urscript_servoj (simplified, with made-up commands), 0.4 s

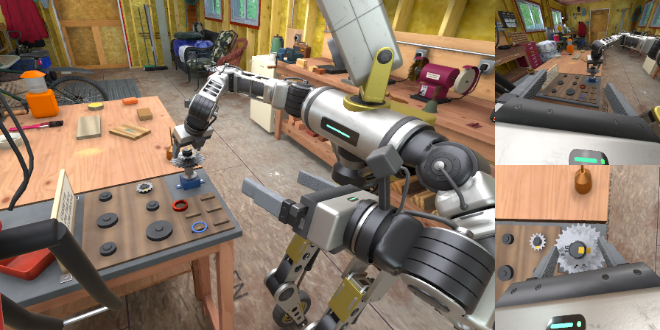R joints 97 69 -97 126 -113 110 130, 376 -371 126, 12 -53 -84, -97 -22 0, 74. L joints 24 55 4 124 -54 59 -51, 374 154 324, 23 -97 -7, -94 -20 -27, 110. Torso joints 413. Base. Camera 573 421 549, -41 -76 -51, -89 46 2
right: servoj([1.6938, 1.1956, -1.6959, 2.1935, -1.9665, 1.9231, 2.2692])
right: rq_move(83)
left: servoj([0.4184, 0.9540, 0.0612, 2.1656, -0.9480, 1.0375, -0.8851])
left: rq_move(0)
set_torso([0.413])
set_base([0.000, 0.000, 0.0000])

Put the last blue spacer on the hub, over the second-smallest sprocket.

right: servoj([1.7186, 1.1246, -1.6505, 2.2418, -1.9310, 1.9216, 2.1882])
set_base([0.000, 0.000, -0.0001])
